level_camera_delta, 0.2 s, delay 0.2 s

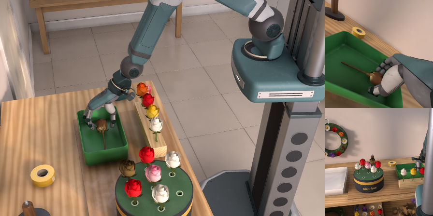R -198 910 1064, 2 99 -12, -100 1 -10, 51, tips 15 14 125, 21 79 126, 4 80 125. Camera 947, 1 62 79, 100 -1 0

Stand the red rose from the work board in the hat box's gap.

R514431503500498502499t500501500i500500500m500500500
